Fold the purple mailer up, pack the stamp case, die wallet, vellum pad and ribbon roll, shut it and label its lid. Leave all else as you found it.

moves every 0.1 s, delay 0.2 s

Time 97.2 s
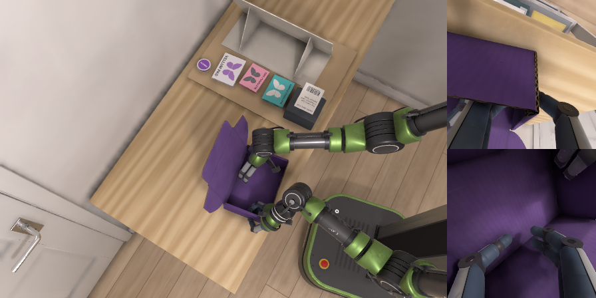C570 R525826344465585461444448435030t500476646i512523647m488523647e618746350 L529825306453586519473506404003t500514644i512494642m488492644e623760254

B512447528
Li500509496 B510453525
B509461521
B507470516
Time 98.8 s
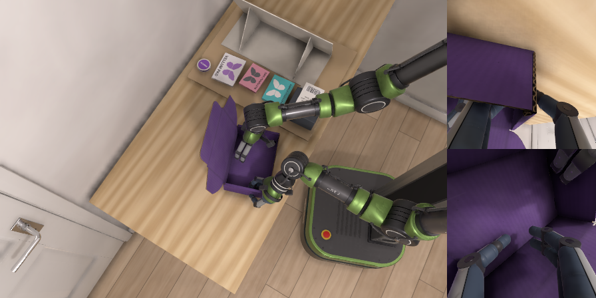C570 R522824361471585456453448429028t500474646i512520647m488520647e613747383 L530825325451586513486507401004t500512643i512492643m488491644e631761289

R496455487497486506500t500502500i500499500m500499500 Lt500488494i500503499m500512494
R496459479496476509500i500501500m500501500 Lt500489495i500503499m500512495
R495465474496471510500 Lt500492497i500501500m500510496
R492477466496474510500 Lt500495498i500499500m500508497
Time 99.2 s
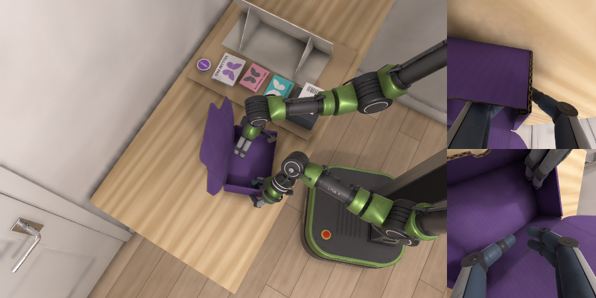C570 R520810358470583452460444427019t500481645i512517646m488517646e616748383 L530825325451586513486507401004t500512643i512491644m488490644e631761289

R489489459496480508500
R487498453497485507500 Lt500493497i500501499
R486501451497487506500 Lt500492497i500503499m500510496
R487503454498488506500 Lt500490496i500504499m500511495
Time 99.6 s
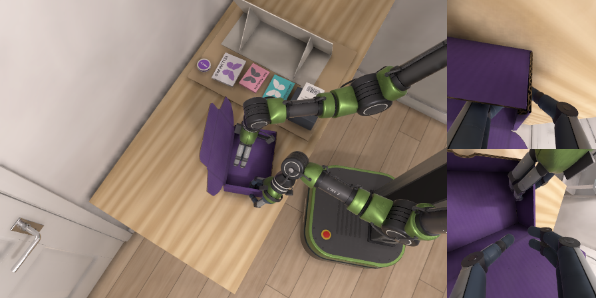C570 R517802346477578441488438423022t500480646i512519646m488519646e614747381 L530825325451586513486507401006t500513643i512490645m488490644e631760289

R488505458498490505500
R491508468499493504500 Lt500489496i500505499m500512495
R495511478
R498513489
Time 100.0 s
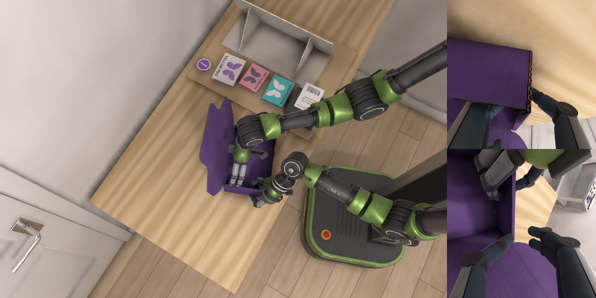C570 R513804330481575436503436424022t500480646i512519646m488519646e608742375 L530825325451586513486507401005t500512643i512490645m488490644e631760289

R500514496
R501514500
R502514502
R503516502 L501502501
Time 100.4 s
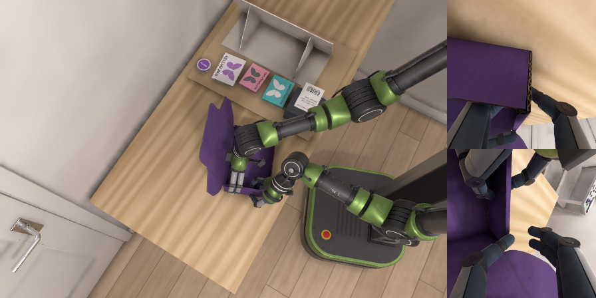C570 R512808326481574436505436424020t500481645i512519646m488519646e605739372 L530825325451586513486507401005t500512643i512490645m488490644e631760289

R503518502t500493502 L500503501
R504520502t500489503 L500505501
R505521502t500484505 L501506501
R505519502t500480507
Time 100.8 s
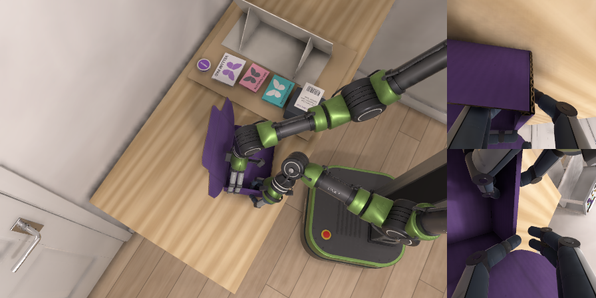C570 R511811327481574436506436424009t500492640i512519646m488519646e604738372 L530826325451586513486507401004t500512644i512491645m488491644e631760289

Rt500477508
Rt500472510
R505512499t500468511 L500504501i500505498
R505503497t500465511 L500502501
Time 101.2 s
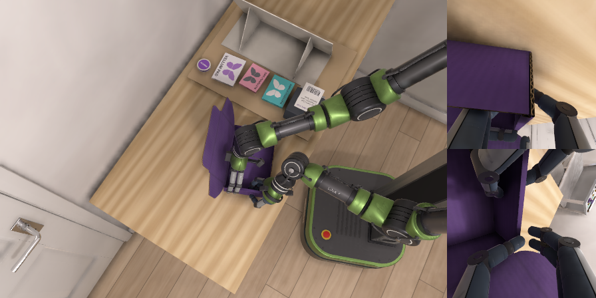C570 R511812328480574436506435424005t500497637i512519646m488519646e603737372 L530826325451586513486507401004t500512644i512491645m488490644e631760289

R504493495t500461511 L500499501
R504486495t500460510
R503482497t500463507 L501499500
R503480503t500468504 L501499500
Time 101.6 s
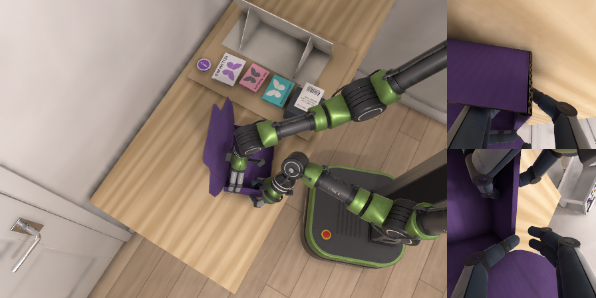C570 R511809327481574436506436424016t500486643i512519646m488519646e604738372 L530826325451586513486507401004t500512644i512491645m488490645e630760289

R503481508 Lt500490496i500506497
R503485508t500501500
Rt500521498
Rt500524497
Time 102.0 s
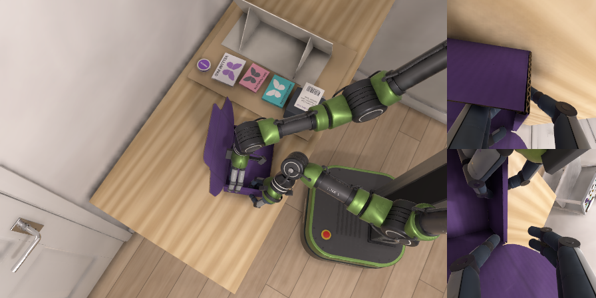C570 R512803328481575436505436424048t500453649i512519646m488519646e606740373 L530826325451586513486507401004t500512643i512490645m488490645e631761289

Rt500516497
Rt500508498 Lt500495498i500504498m500509496
hold
hold
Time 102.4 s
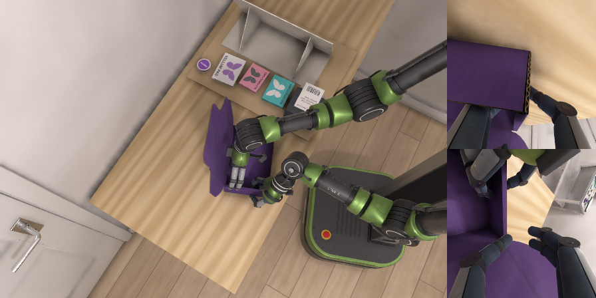C570 R512802328481574436505436424024t500477646i512519646m488519646e607741373 L530826325451586513486507401005t500512643i512490645m488490645e631761289

hold
R502499501 L501499501
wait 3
R506495520499502499500t500496500i500505500m500505500 Lt500496499i500503499m500507498
R511490540498503498500t500491500i500509500m500509500 Lt500499500i500501500m500502500
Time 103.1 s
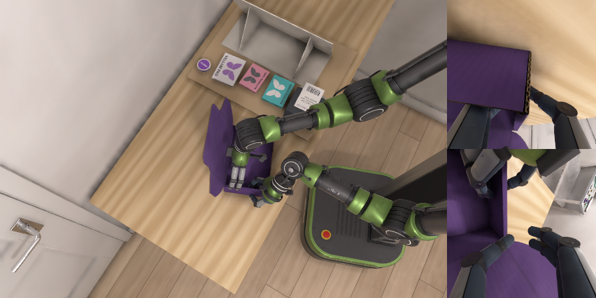C570 R512802329481574436505436424022t500479645i512519646m488519646e607741373 L530826325451586513486507401005t500512644i512490645m488490645e631760289

R515486555497505497500t500492500 Lt500501500i500499500m500499500
R516484559497505497500 L501498501500501500500t500502500i500498500m500498500
R516484560497505498500 L496491501500503500500t500503500i500497500m500497500
R515485556497505498500 L491483500499505500500t500504500i500496500m500496500
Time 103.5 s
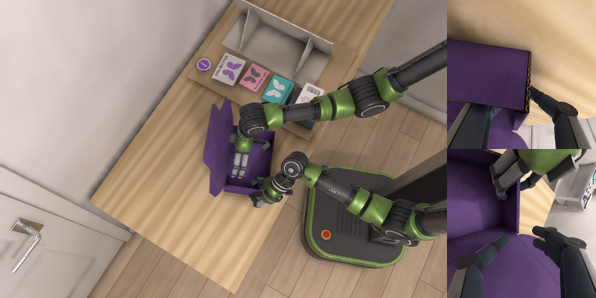C570 R515799341480573435501434425038t500472645i512527646m488526646e611745378 L530826325451586513486507401008t500514644i512489645m488488645e631760289

R511489539 L488474500499506501500t500513501i500486501m500487501
R506494520499502499500 L489469500499506502500i500486501m500487501
L493463500500504505500t500509501
R501499501 L499457498501502507500m500495500
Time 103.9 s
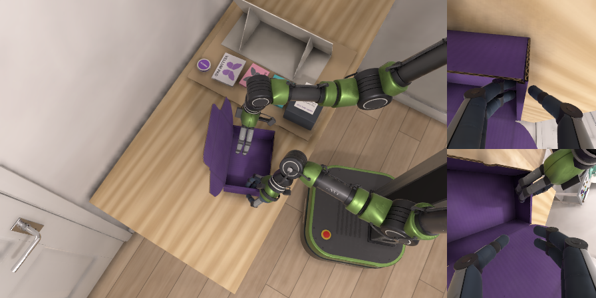C570 R519794359479572434495432427040t500471645i512528646m488528646e617749386 L527820326452586515480506402025t500522645i512480646m488480646e630760289

L513450489501500506500i500498500
L523448481t500501500
L522461482i500499500m500499500
L514479489
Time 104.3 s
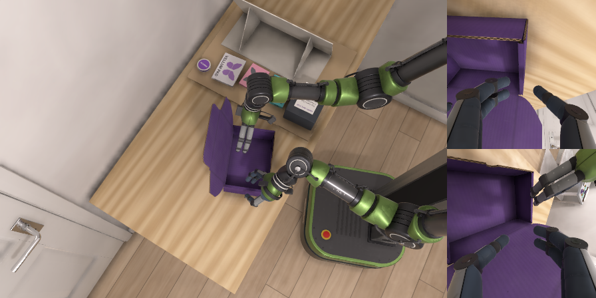C570 R519794359479572434495432427040t500471645i512528646m488528646e617749387 L528805324447583517478505403038t500528645i512473646m488473646e634761287

hold
hold
hold
hold
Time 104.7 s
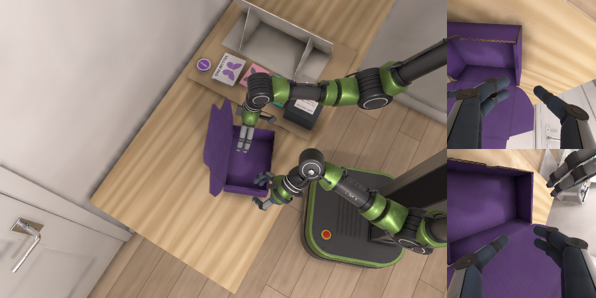C570 R520794359478572434495432427040t500471645i512528646m488528646e617749387 L532797320446583517478505403039t500529645i512472646m488472646e639762283

R510504513501500500500 L495501506509503491500
R519509527 L490503512519505481500
R524514537502501499500 L484504517526507474500
R524516537 L483505519528508472500
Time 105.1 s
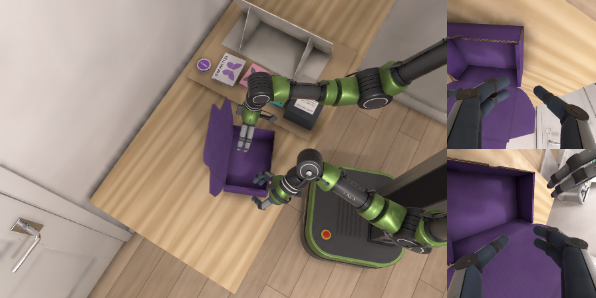C570 R521795361478572434495432427040t500471645i512528646m488528646e617750387 L531798321451585522477512403039t500529645i512472646m488472646e638762284

R521517533502500499500 L483505519529508472500
R518517527 L484507517528508473500
R512517519 L488512512522506479500
R508518511 L493519506514504486500
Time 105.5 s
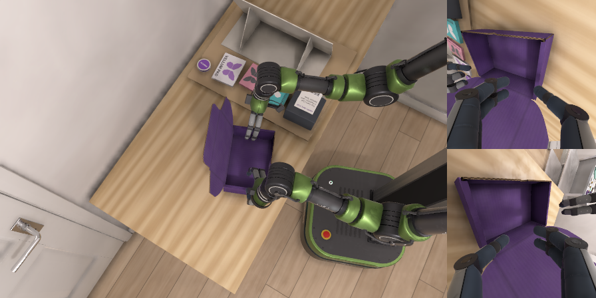C570 R528800374479574436494433426040t500471645i512528646m488528646e625753391 L526800328482583553479549416039t500529645i512472646m488472646e623759287

R504517505501501500500 L498521503507502493500
R503515502 L500518501
R502514500 L501515500
R502514499 L501513500
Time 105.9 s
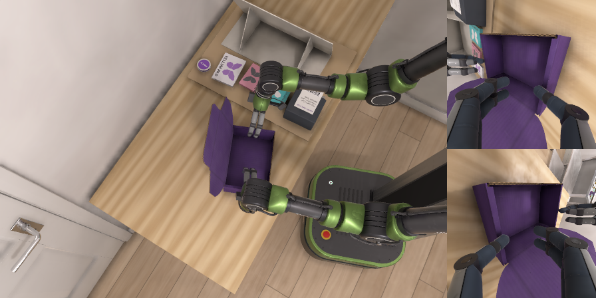C570 R530806378479574436493434425039t500472645i512528646m488528646e628754392 L524806331498575567485566426039t500529645i512472646m488472646e612756288

R501515498t500494502 L501514500t500504501
R501516498t500491503 L502515501t500507502
Rt500487504 L502513502t500510503
Rt500484504 Lt500514504
